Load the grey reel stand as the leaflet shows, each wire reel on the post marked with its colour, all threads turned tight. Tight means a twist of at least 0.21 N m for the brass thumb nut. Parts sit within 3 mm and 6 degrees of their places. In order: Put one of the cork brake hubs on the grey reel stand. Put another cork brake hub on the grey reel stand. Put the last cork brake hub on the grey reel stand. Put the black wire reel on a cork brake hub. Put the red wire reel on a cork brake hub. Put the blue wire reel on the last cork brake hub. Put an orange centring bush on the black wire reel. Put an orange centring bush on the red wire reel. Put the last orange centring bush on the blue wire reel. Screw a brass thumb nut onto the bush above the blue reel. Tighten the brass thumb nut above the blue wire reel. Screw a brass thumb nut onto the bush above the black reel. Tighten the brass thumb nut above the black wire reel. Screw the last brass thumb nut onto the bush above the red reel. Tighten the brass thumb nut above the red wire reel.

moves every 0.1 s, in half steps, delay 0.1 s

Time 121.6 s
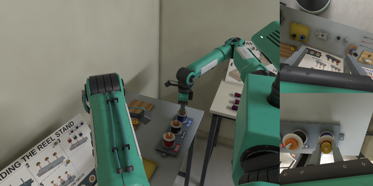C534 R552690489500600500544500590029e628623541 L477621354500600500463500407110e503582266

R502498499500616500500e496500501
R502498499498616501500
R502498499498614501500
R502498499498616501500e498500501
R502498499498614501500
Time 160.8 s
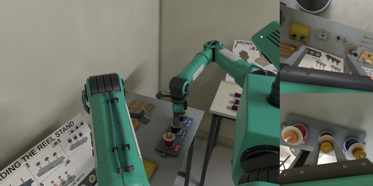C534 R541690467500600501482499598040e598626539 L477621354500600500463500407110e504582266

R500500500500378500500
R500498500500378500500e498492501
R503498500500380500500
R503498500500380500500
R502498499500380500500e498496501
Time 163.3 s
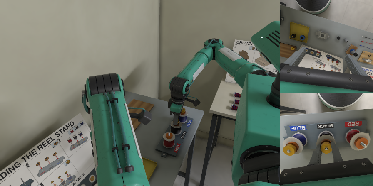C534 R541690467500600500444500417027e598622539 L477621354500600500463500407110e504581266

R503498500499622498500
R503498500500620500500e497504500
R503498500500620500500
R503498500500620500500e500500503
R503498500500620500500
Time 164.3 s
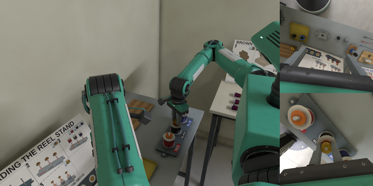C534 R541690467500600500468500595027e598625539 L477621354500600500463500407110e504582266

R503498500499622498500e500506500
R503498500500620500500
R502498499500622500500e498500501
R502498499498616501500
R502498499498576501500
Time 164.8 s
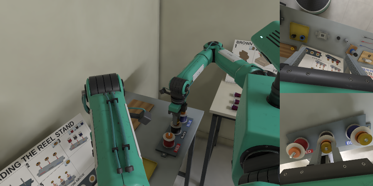C534 R541690467500600500568500573029e598626539 L477621354500600500463500407110e504582266

hold
R501498502
hold
R501498502500508500500
R501498502500532500500
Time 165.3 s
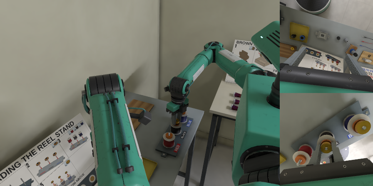C534 R541690467500600500578500563029e599627539 L477621354500600500463500407110e504582266

R503498500500554500500
R503498500500542500500
R502498499500518500500
hold
hold
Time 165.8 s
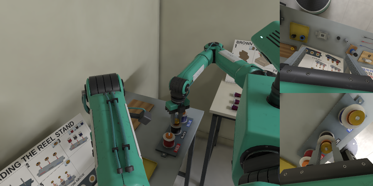C534 R541690467500600500592500540029e599628539 L477621354500600500463500407110e504582266

R502498499500534500500e497498500
R502498499500564500500
R502498499500550500500
R502498499500520500500
hold
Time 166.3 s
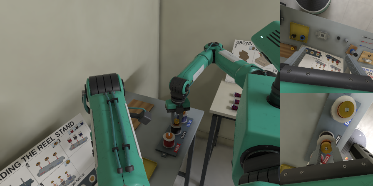C534 R541690467500600500599500511028e598628539 L477621354500600500463500407110e504582266

hold
R503498500500502500517
hold
hold
hold
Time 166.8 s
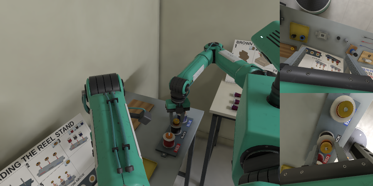C534 R541690467500600500599500510045e599628539 L477621354500600500463500407110e504582266

R502496499500496500500
R500478500500470500500
R496460498500440500500e492476499
R480452490500410500500e471474495
R458454482500392500500e449480487
R440474476500384500500e431490480
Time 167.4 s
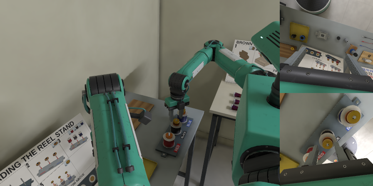C534 R538682466500600500582500557045e593623538 L477621354500600500463500407110e504582266

R432498472501382502497e425496475 Le494508502
R428510470500380503500e424504471
R428508470500380503500e427506468
R428506470500380503500e431504467
R429510471501382502500e433506466
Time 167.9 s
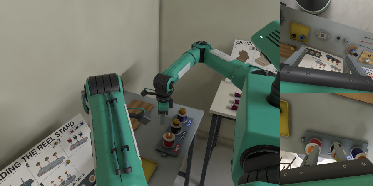C534 R519682459501600500487500599042e574623530 L477621354500600500463500407110e503582266

R429510471501382502500e436506464
R429510471498382501500e440506463
R428508473498380501500e442504462
R428508473500380503500
R429508471500380503500
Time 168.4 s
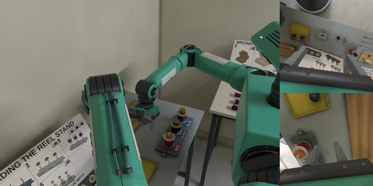C534 R499685452501600500406501534042e558624520 L477621354500600500463500407110e503583266

R429508471500382503500
R429508471500380503500
R429508471501380502500
R429510471501380502500
R428510473500380503500
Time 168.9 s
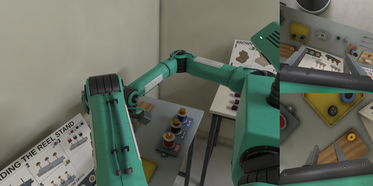C534 R479687444501600500427501432042e544626507 L477621354500600500463500407110e503583266

R429510474500388503500
R432512475500400503500
R446520476501438502500
R462522484
R482514494
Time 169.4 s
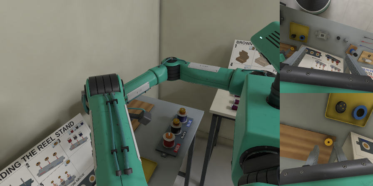C534 R462692437501600500498500400042e534629493 L477621354500600500463500407110e503583266

R497504500498500501500
hold
hold
hold
hold
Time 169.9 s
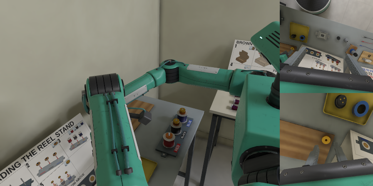C534 R460693437500600500498500400042e534630493 L477621354500600500463500407110e503583266

R501510502
R501526502
R501546502
R501558502
R501550502
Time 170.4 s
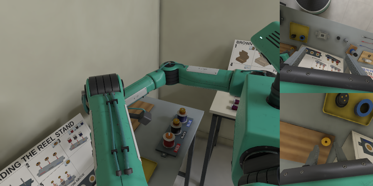C534 R460700437500600500498500400042e534634492 L477621354500600500463500407110e503583266

R503534500
R503518500
R503510500
hold
hold
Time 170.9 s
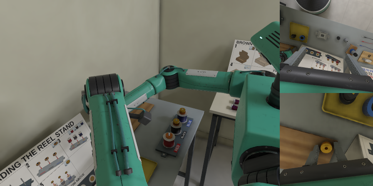C534 R460708437500600500498500400042e534637491 L477621354500600500463500407110e503583266

R503498500501500502475
hold
R503496500500500500500
hold
R501494502
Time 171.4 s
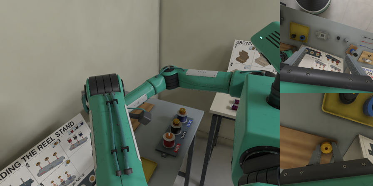C534 R460708437500600500498500400029e534637491 L477621354500600500463500407110e503583266

R502476503
R507452502
R525426503500502500500
R546414507500506500500e518448536
R577428511500510500500e536456556
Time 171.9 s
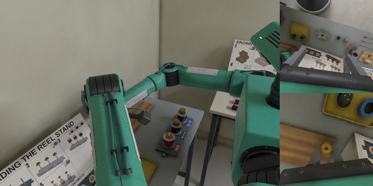C534 R463697437500600500497500400029e536629496 L477621354501600500463500407110e503583266

R599454514499512498500 Le498498504
R614470515499514498500e552486566
R616478516499514498500
R616476516499514498500
R619480516500516497500
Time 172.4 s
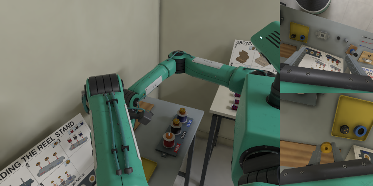C534 R490686441499600500486500401029e550624513 L477621354500600500463500407110e503582266

R619478516500516497500
R616480516499514498500
R614482515499514498500
R604486513499512498500e555492538
R581498510e541494526 Le498500504
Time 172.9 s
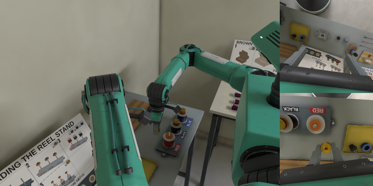C534 R520681444499600500473500404029e566622526 L477621354500600500463500407110e503582266

R553510507
R528510503
hold
R504500499
hold
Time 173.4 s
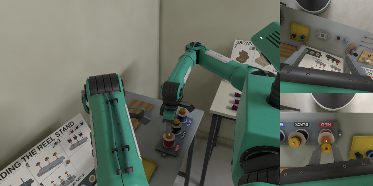C534 R529682446500600499471499404029e570622528 L477621354500600500463500407110e503582266

hold
hold
R503506500
R502512499
R502512499
R501508502
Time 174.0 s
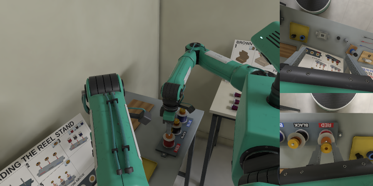C534 R529684445500600499471499404029e570624528 L477621354500600500463500407110e503582266

R501508502
R503508500
hold
hold
R502500499
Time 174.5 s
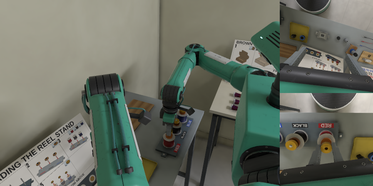C534 R529686445500600499471499404029e570625528 L477621354500600500463500407110e503582266

hold
hold
R503504500
R503508500
R503510500
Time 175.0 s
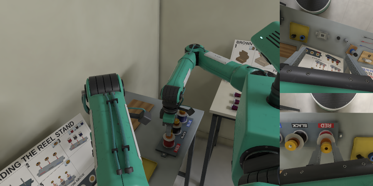C534 R529687445500600500471499404029e570625528 L477621354500600500463500407110e503582266

R503510500500508500500
R503506500500548500500
R503502500500588500500
R502502499500610500500e496508495
R502502499499612498500 Le497500502
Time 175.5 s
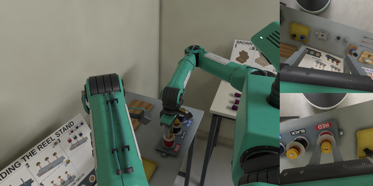C534 R529689446500600500434500425029e570627528 L477621354500600500463500407110e503582266

R502502499499616498500e498508497
R502502499499616498500
R502502499500614500500
R502502499500614500500e498510497
R502502499500616500500
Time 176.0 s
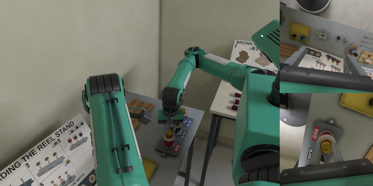C534 R529689446500600500402500518029e570629528 L477621354500600500463500407110e503582266

R502502499499616498500
R500500500499614498500e500508500
R500500500499614498500
R500500500500614500500
R500500500500616500500e501506502
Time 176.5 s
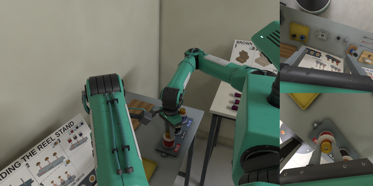C534 R529689446501600500466500594029e570632528 L477621354500600500463500407110e503582266

R500500500500616500500
R500500500500616500500
R500500500500616500500
R500500500500614500500
R501500502500614500500e502510499
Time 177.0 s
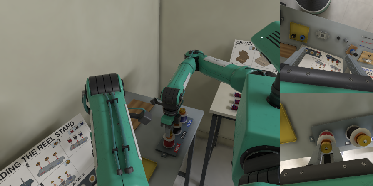C534 R529689445500600500564500577029e570634528 L477621354500600500463500407110e503582266

R501500502500614500500
R501500502499616498500e503508500
R501500502499606498500
R501500502500568500500
hold
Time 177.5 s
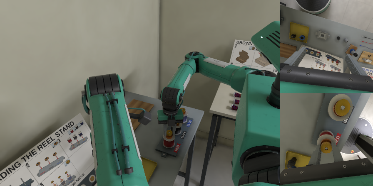C534 R529689445500600500599500489029e571636528 L477621354500600500463500407110e503582266

hold
hold
R501500502500500500511
hold
hold
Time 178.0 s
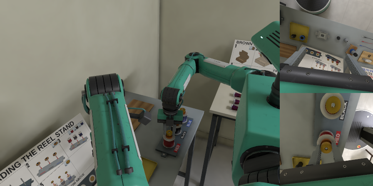C534 R529689446500600499599500484040e571637528 L477621354500600500463500407110e503582266

hold
R504498499500474500500
R502498499501426502500
R502498499501392502500e496484501
R502498499500382500500
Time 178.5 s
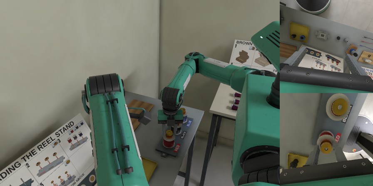C534 R529689445500600500598500519040e570635528 L477621354500600500463500407110e503582266

R503498500500380500500
R503500500500380503500
R501500502500378503500e500490500
R503498500500380500500
R503498500500378500500
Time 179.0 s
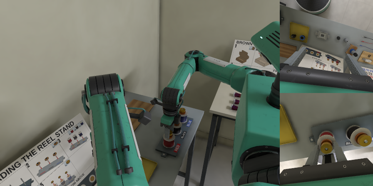C534 R529689446500600500528500596040e570632528 L477621354500600500463500407110e503582266

R502498499501378502500e497492500
R500498500501378502500
R500498500500378500500
R503500500498380501500e502486503
R503500500498380501500
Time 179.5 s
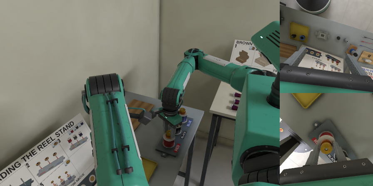C534 R529689445501600500426500567040e570630528 L477621354500600500463500407110e503583266

R503498500501378502500
R503498500501378502500
R503498500500380500500
R503498500500380500500e500488500
R502498499500378500500
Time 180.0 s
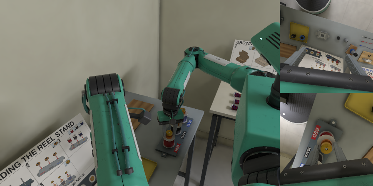C534 R529689445500600500407500464040e570628528 L477621354500600500463500407110e503583266

R502498499501378502500
R501500502500380500500
R501498502500380500500e500492500
R503498500500380500500
R503498500501378502500
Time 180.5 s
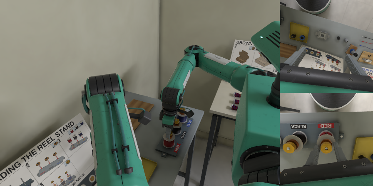C534 R529689446500600500490500400040e570626528 L477621354500600500463500407110e503582266

R503500500501394502500e497490500
R502500499500424500500
R502498499500454500476
hold
hold
